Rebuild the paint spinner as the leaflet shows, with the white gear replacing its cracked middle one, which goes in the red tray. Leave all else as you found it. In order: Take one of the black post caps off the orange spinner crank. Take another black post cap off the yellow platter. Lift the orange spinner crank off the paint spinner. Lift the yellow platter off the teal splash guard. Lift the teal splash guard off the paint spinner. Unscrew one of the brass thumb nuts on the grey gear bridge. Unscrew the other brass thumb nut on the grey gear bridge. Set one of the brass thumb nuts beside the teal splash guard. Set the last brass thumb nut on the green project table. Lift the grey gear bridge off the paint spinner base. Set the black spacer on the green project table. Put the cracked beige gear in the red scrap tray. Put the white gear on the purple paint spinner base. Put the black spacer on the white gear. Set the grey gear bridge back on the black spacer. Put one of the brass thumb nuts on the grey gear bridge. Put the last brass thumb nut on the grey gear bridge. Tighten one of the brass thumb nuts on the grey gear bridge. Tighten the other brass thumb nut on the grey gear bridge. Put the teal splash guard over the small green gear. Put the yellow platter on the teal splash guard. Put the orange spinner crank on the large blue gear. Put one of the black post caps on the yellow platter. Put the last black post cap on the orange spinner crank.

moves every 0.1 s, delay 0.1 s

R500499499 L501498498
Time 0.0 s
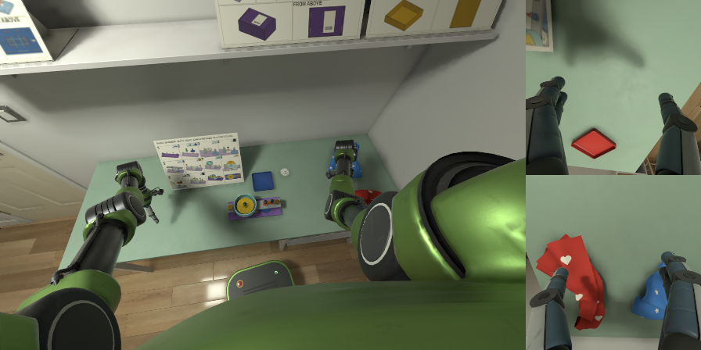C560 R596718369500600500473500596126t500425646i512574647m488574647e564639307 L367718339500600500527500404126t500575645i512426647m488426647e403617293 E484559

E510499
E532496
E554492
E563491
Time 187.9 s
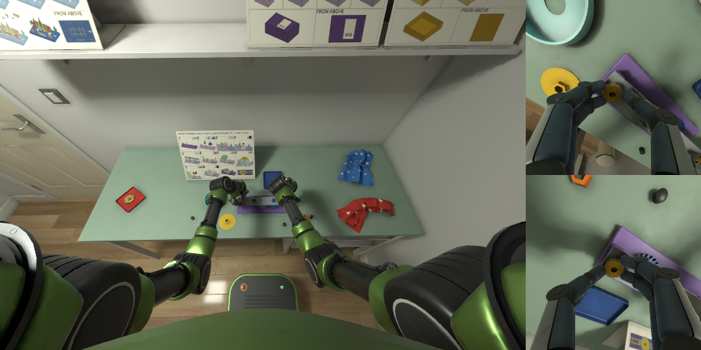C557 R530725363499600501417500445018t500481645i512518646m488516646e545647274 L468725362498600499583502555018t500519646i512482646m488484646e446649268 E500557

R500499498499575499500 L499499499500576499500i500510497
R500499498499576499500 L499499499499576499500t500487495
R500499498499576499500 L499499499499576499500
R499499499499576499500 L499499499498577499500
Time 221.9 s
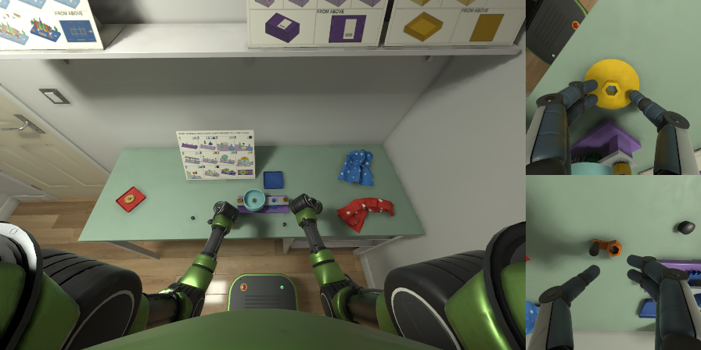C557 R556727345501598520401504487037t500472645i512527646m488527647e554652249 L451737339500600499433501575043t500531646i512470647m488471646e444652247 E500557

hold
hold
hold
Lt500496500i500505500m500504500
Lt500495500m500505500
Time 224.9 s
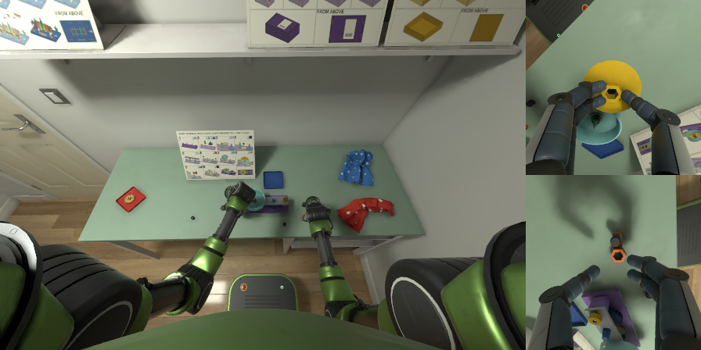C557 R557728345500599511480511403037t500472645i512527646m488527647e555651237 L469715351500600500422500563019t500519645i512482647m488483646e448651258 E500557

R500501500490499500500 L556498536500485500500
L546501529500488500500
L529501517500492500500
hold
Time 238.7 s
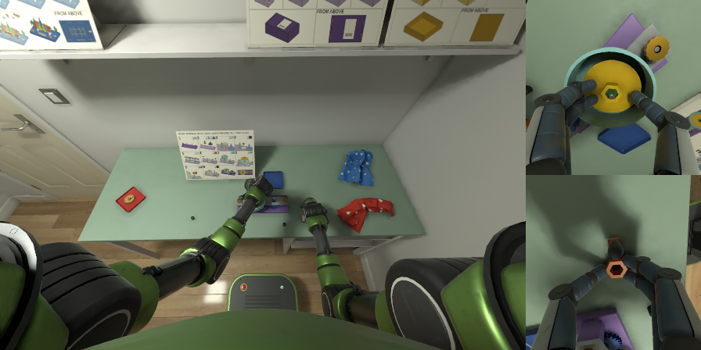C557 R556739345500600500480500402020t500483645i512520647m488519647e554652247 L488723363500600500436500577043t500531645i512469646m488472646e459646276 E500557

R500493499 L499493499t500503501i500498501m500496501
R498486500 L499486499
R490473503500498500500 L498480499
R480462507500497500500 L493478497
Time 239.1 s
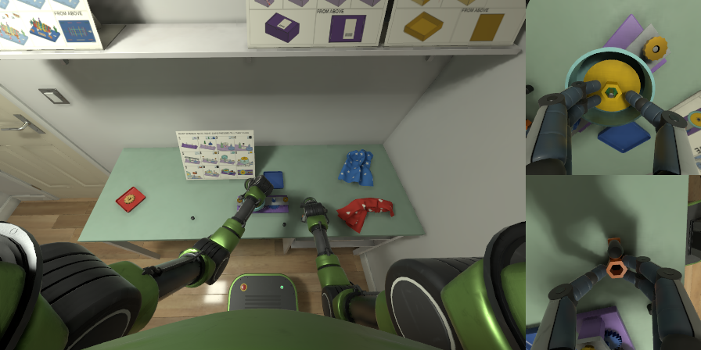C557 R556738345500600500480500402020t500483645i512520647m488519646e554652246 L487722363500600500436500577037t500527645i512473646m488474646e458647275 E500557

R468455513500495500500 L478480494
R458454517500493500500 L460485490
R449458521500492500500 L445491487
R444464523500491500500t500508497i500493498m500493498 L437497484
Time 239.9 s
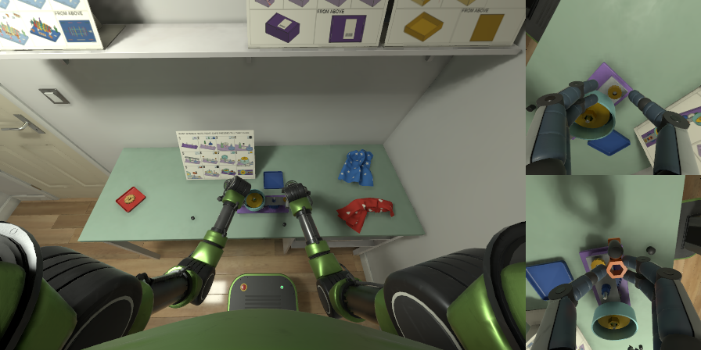C557 R530716356500600501495501400019t500483645i512520647m488519646e553651256 L462716357501600500436501577043t500530646i512471647m488471647e448651261 E500557

R458501517500494500500m500492498 L436517483
Rt500510496i500491497 L436518483
R491500503500498501500 L436519483
Rm500492497 L437519483
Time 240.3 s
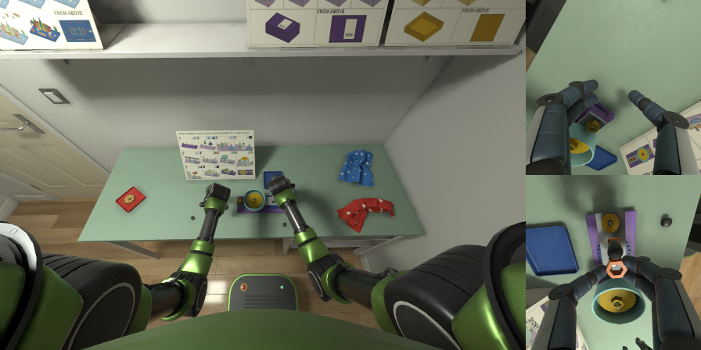C557 R515715363500600500503500400019t500483645i512520646m488519646e548650265 L442721352501600499435501576043t500530646i512471647m488471647e445651254 E500557

Rt500510497 L437518483
L437518483
L436518484
L439517485
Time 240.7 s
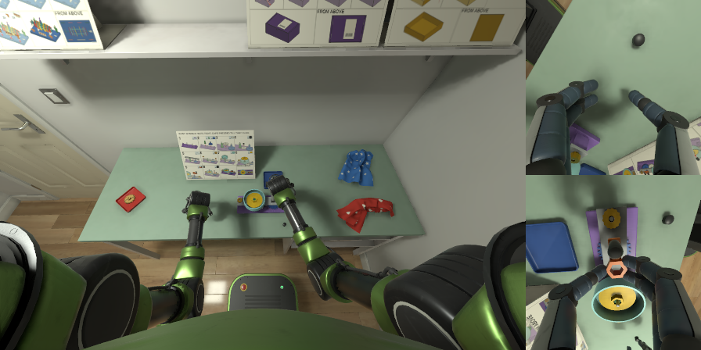C557 R514715363499600500504500400019t500483645i512520646m488519646e547650266 L421727347501600499435501576043t500530646i512471647m488471647e444652251 E500557

L456512489
L475506493
L491502496
hold
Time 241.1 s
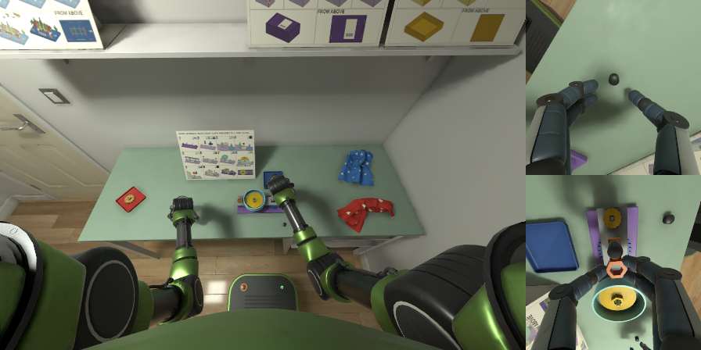C557 R514715363499600500504500400019t500483645i512520646m488519646e548650266 L406732344501600500435501576043t500530646i512471647m488471647e444652251 E500557

hold
hold
hold
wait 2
L501499499
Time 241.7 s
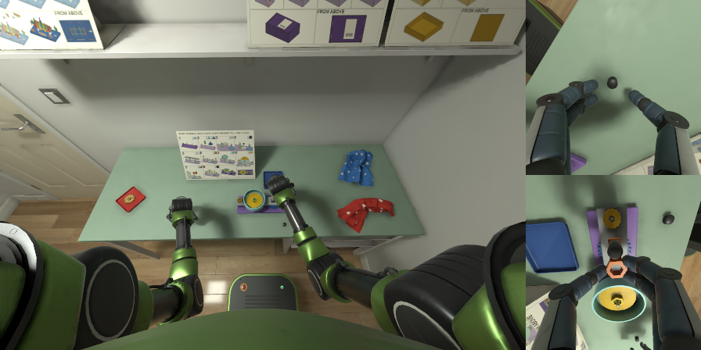C557 R514715363499600500504500400019t500483645i512520646m488519646e548650266 L405732343500600500435500576043t500530646i512471647m488471647e443652251 E500557

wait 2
R500506500500499500500
R500513501500498500500
R500518501
R501519500
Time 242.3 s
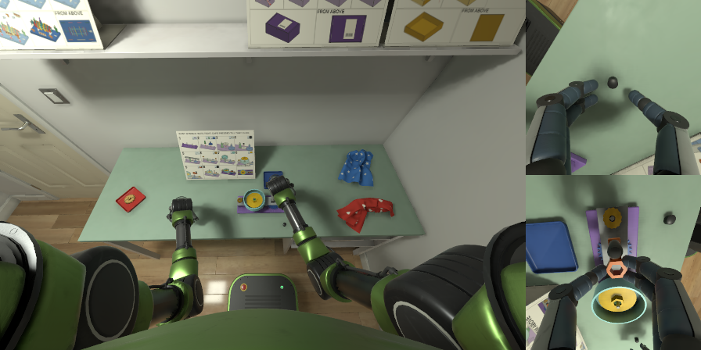C557 R514717363499600500504500400019t500483645i512520646m488519646e547650266 L405732343500600500435500576043t500530646i512471647m488471647e443652251 E500557

R501517499
R501515499
L501499499
R500505499
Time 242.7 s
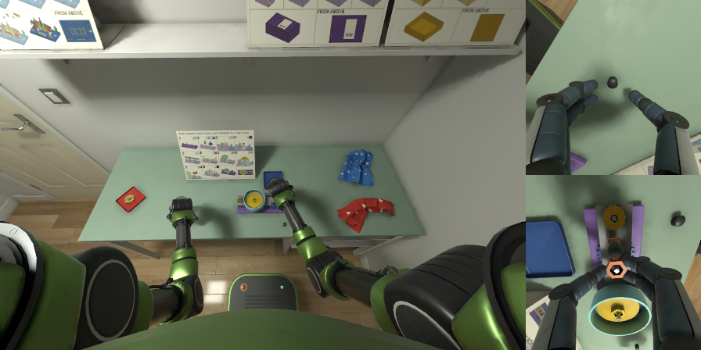C557 R514723364500600500505500400019t500483645i512520646m488519646e547649267 L405732343500600500435500576043t500530646i512471647m488471647e443652251 E500557

hold
hold
hold
L499502499t500495500i500505500m500505500
L499505498
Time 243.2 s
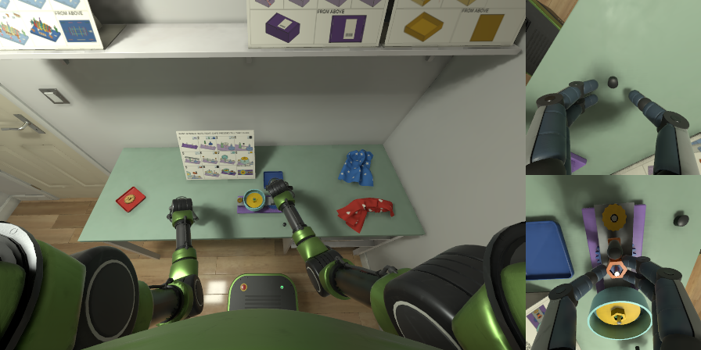C557 R514724364500600500505500400019t500483645i512520646m488519646e547649268 L405732343500600500435500576043t500530646i512471647m488471647e443652251 E500557

L499512498t500495500i500505500m500505500
L499517498i500502500m500502500
L500518498t500494499i500504499m500504499
L500515499t500498500i500502500m500501500
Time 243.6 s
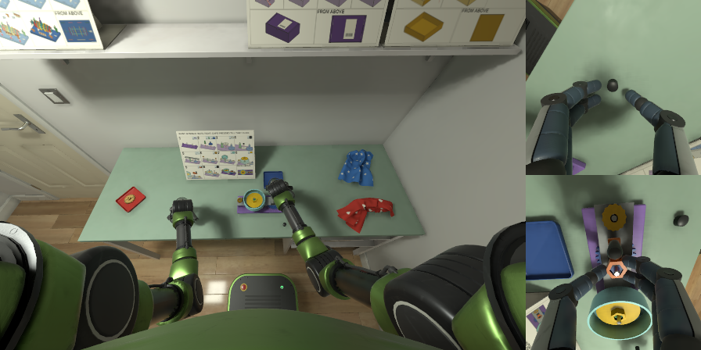C557 R514724364500600500505500400019t500483645i512520646m488519646e547649268 L405735343500600500435500576033t500525645i512476647m488476647e443652252 E500557

L500509499t500494498i500505499m500505499
Lt500502500i500500501m500500501
Li500499500
Lt500503501
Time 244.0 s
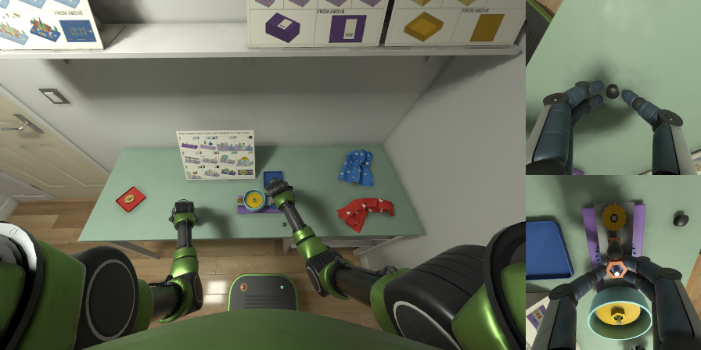C557 R514724364500600500505500400019t500483645i512520646m488519646e547649268 L405739343500600500435500576025t500521644i512479646m488479646e443652254 E500557

Li500499500m500499500
hold
Rt500507498i500493498m500494499 Lt500497500i500504500m500505499
Rt500502499i500498499m500498499 Lt500496500i500505500m500506500
Rt500499500i500501500m500501500 Lt500496500
Rt500498500i500502500m500502500 Lt500496500i500505500m500505500
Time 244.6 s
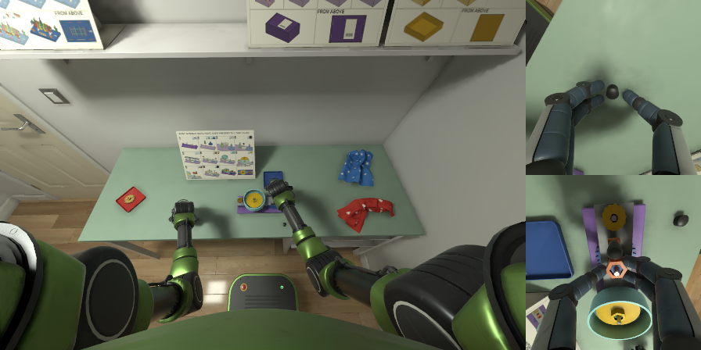C557 R514724364500600500505500400020t500482645i512520646m488519646e547649268 L405739343500600500435500576023t500521645i512480647m488481647e443652254 E500557

Rt500497500i500503500m500503500 Lt500496500i500505500m500505500
Rt500496500i500504500m500504500 Lt500496500i500505500m500505500
Rt500488500i500510500m500510500 Lt500496500i500505500m500505500
Ri500508500m500508500 Lt500496500i500505500m500505500
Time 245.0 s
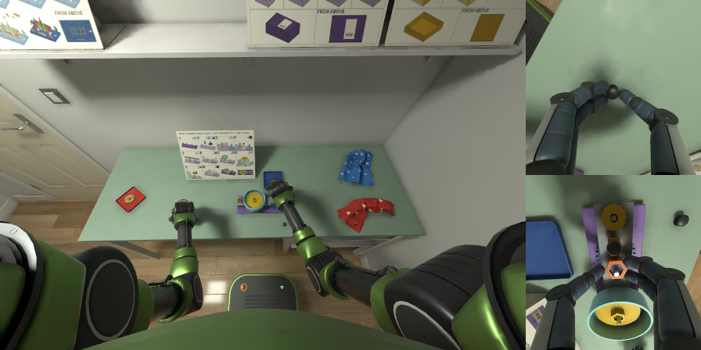C557 R514724364500600500505500400028t500478646i512524646m488523646e547649268 L405739343500600500435500576014t500517645i512486647m488486647e443652253 E500557

Rt500492500i500505500 Lt500496500i500505500m500505500
Lt500501500i500500499m500505500
Lt500498499i500503499m500502499
Lt500493497i500506497m500505497
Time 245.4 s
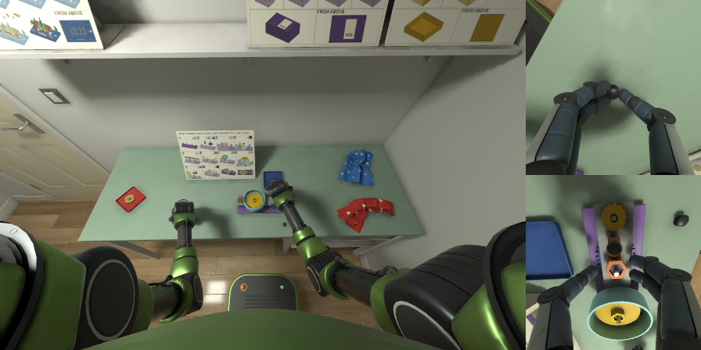C557 R514724364499600500505500400044t500469646i512530646m488530646e547649268 L405739343500600500435500576010t500516646i512487647m488490647e443652253 E500557

Lt500487495i500509497m500507496
Lt500490496i500507497m500505497
R501497499 L501498499i500508498
R501484499 L501493499t500492497i500508497m500504499
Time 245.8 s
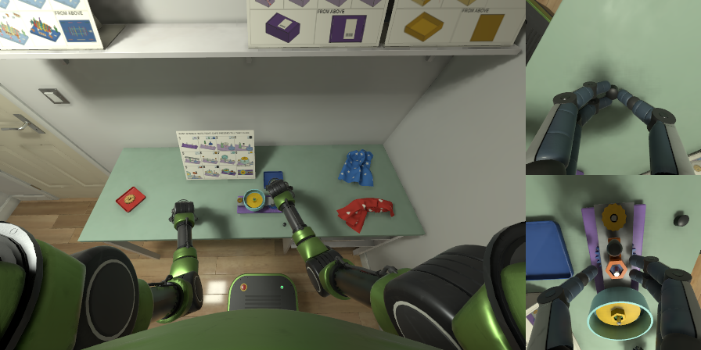C557 R514724364499600500505500400044t500469646i512530646m488530646e547649268 L405739343500600500435500576007t500514645i512488647m488492646e443652253 E500557

R501471499 L503486500i500509497
R500468499 L515477503
R501474497 L530471506
R505478489 L546471510
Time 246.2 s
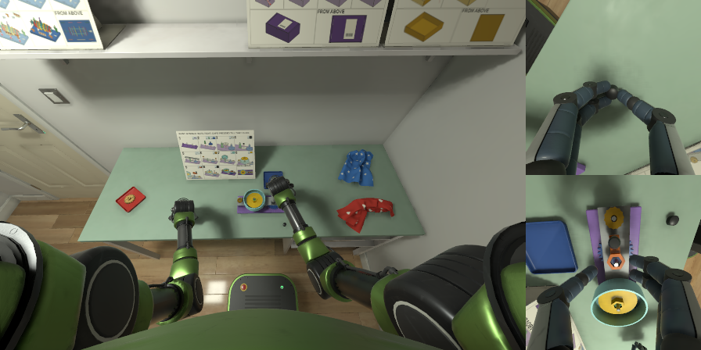C557 R514717364499600500505500400044t500469646i512530646m488530646e548650266 L407735343500600500435500576007t500513645i512487647m488491646e443652252 E500557

R510482478500501500500 L557475512
R518492463 L564478514t500491497i500510496m500506497
R523506451500502500500 L568479515i500511496m500507497
R525525446 L569479515t500489495i500512495m500508496
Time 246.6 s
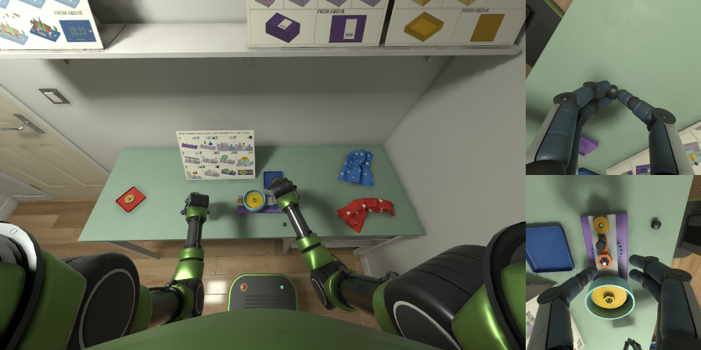C557 R518712356499600501505501400044t500469646i512530646m488530646e550651260 L425727347500600500435500576007t500513645i512487647m488491646e444652250 E500557

R524539448500502500500 L569479515500499499500
R523548451 L568480515m500507497
R521550455500502500500 L568481515t500489496
R515537467 L568481516
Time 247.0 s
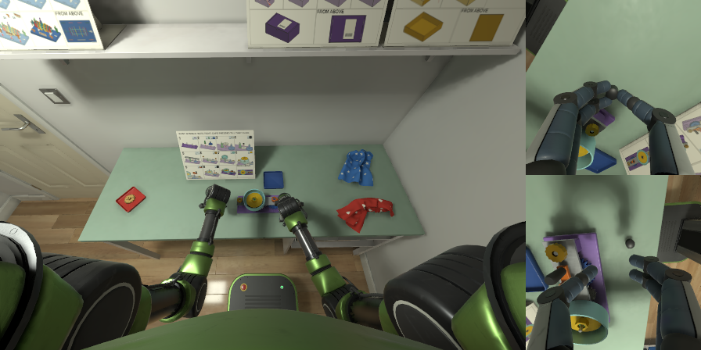C557 R525724341499600500503500400044t500469646i512530646m488530646e556652245 L446721353500600500435500576006t500513644i512488647m488492646e445652254 E500557

R508521481 L568481515
L568483515
L569486515
L570490515
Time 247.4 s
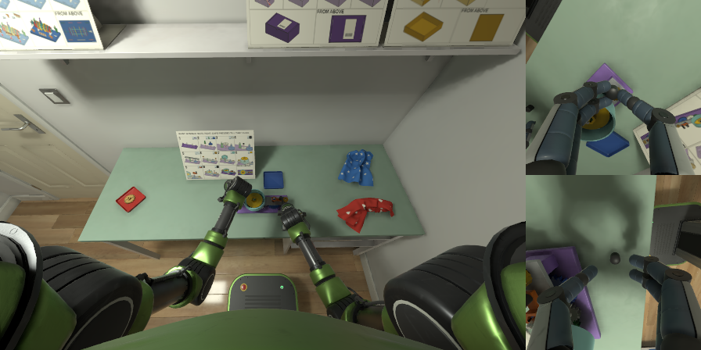C557 R528732334499600501501501400044t500469646i512530646m488530646e558651239 L468715358500600500434500575006t500513645i512488647m488492646e449650263 E500557

L567494514
L549496510
hold
hold
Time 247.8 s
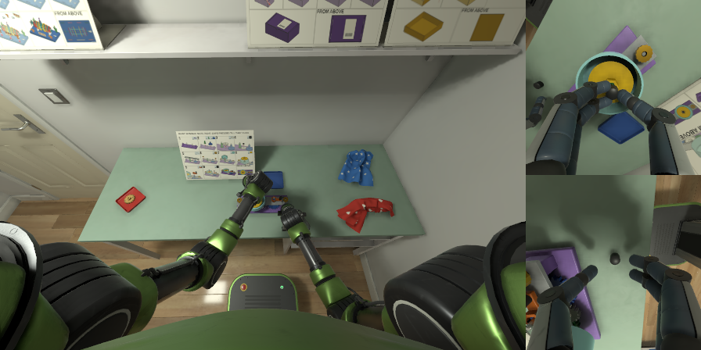C557 R528732334499600500501500400044t500469646i512530646m488530646e558651239 L487713362500600500434500575006t500513645i512488647m488492646e457647273 E500557

hold
hold
hold
hold
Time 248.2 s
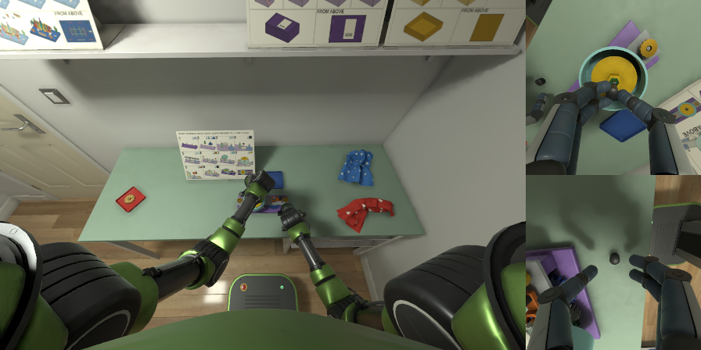C557 R528732334499600500501500400044t500469646i512530646m488530646e558651239 L488713363500600500434500575006t500513645i512488647m488492646e458647274 E500557

hold
hold
L499500499
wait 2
L499506500498500502500
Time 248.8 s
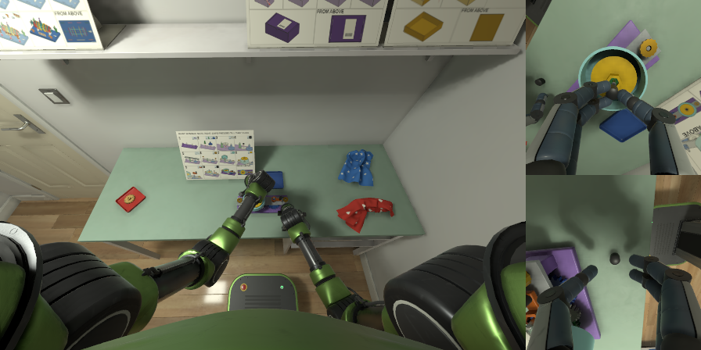C557 R528732334499600500501500400044t500469646i512530646m488530646e558651239 L488713363500600500434501576006t500513645i512488647m488492646e458647274 E500557

L498513500496500503500
L499516501
L499516500
hold
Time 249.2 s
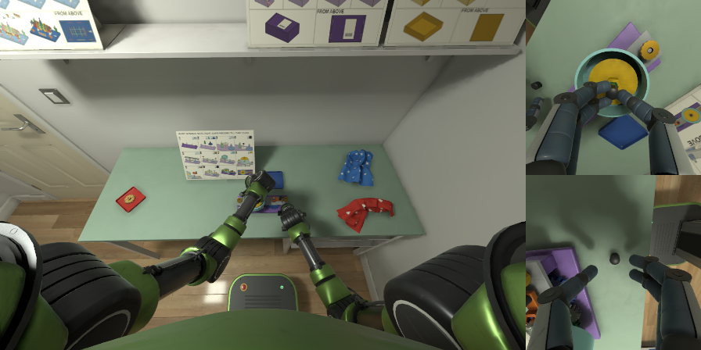C557 R528732334499600500501500400044t500469646i512530646m488530646e558651239 L488717363498600496434501575006t500513645i512488647m488492646e459646276 E500557

L499506498
L500502499500500500500i500513495m500506498
hold
hold
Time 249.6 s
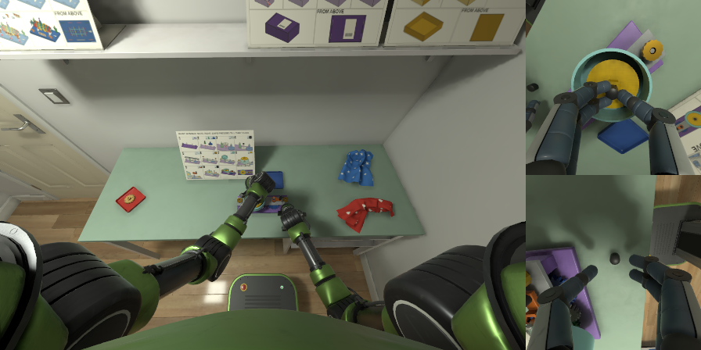C557 R528732334499600500501500400044t500469646i512530646m488530646e558651239 L488719363498600496434502575006t500513645i512488647m488491646e460646277 E500557

hold
L499502499
L499504499
L499507499
L500508499
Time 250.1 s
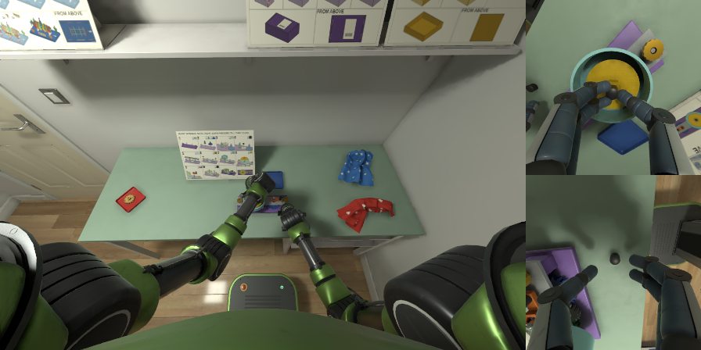C557 R528732334499600500501500400044t500469646i512530646m488530646e558651239 L488720363498600496434502575006t500513645i512488647m488491646e460646278 E500557

hold
hold
L499503499
L499500499
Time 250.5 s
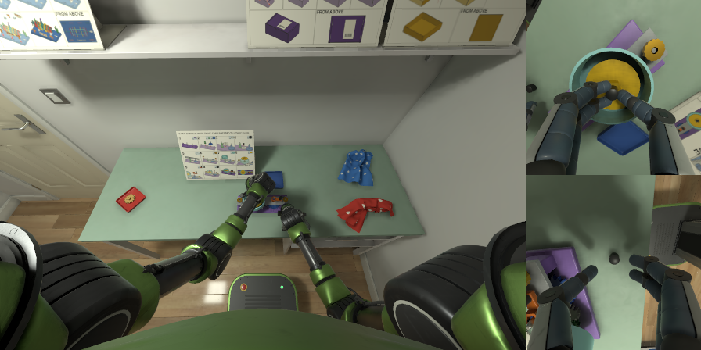C557 R528732335499600501502501400044t500469646i512530646m488530646e558651240 L488721364498600496434501575006t500513645i512488646m488492646e460645279 E500557

hold
L500500499
hold
hold
hold
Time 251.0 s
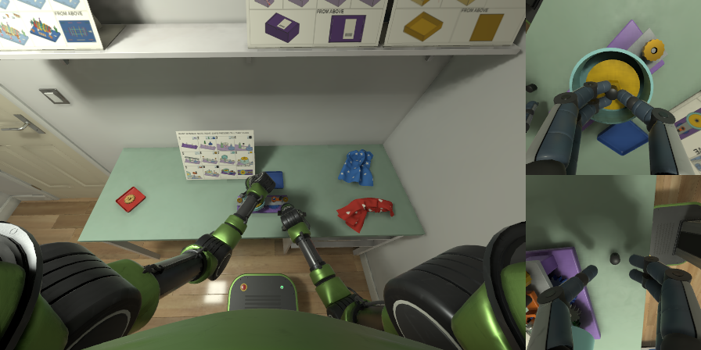C557 R528732334499600500501500400044t500469646i512530646m488530646e558651239 L488720363498600496434502575006t500513645i512488647m488491646e460645278 E500557

R500509499t500505500i500496500m500496500
R500519499
R500523499t500505500i500496500m500496500
R500519500t500504500i500496500m500496500
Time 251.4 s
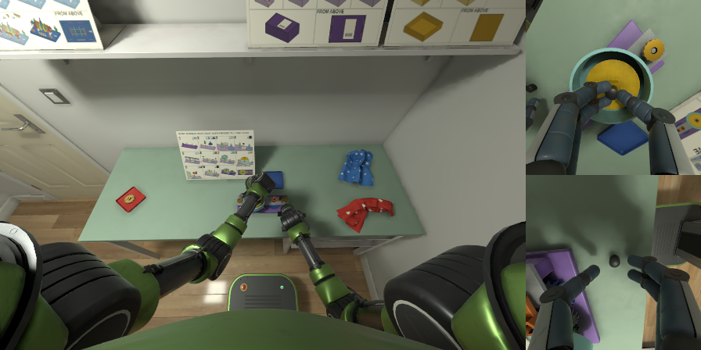C557 R528735334499600500501500400037t500473646i512527646m488527646e558651240 L488720363498600496434502575006t500513645i512488647m488491646e460645278 E500557

R500512499t500502499i500499500m500499500
R500506499t500506498i500496499m500496499
Rt500502499i500499500m500499500
Rt500506499i500496499m500496499
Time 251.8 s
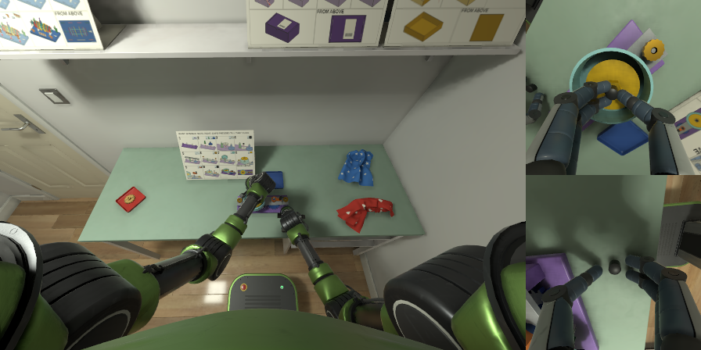C557 R528739334499600500501500400030t500477644i512524646m488524646e557651241 L488720363498600496434502575006t500513645i512488647m488491646e460645278 E500557

Rt500498501i500499501m500500501
Rt500502500i500498500m500498500
Rt500501501i500498501m500498501 Lt500492497i500510496m500505498
Rt500503501i500496501m500496501 Lt500497499i500503499m500502500
Rt500503501m500496501 Lt500501500i500499500m500499500
Rt500504500i500495500m500495500 Lt500502500i500498500m500498500
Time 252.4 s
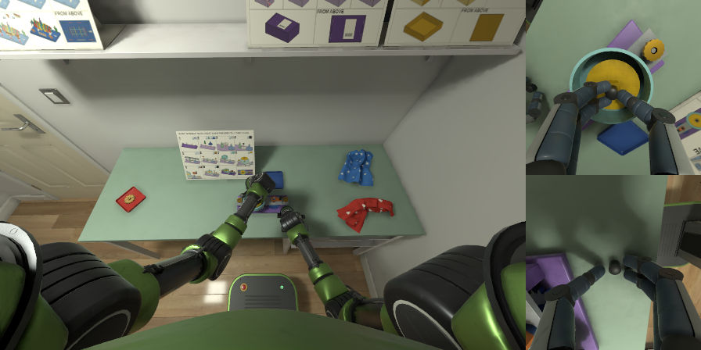C557 R528739334499600500501500400024t500480645i512521647m488521647e557651241 L488720363498600496434502575007t500513645i512488647m488491646e460645278 E500557

Rt500505500i500494500m500494500 Lt500503500i500497500m500496500
Rt500505500i500494500m500494500 Lt500504500i500496500m500495500
Rt500505500i500494500m500494500 Lt500511500i500490499m500486500
Rt500505500i500494499m500494499 Lt500508500m500484500
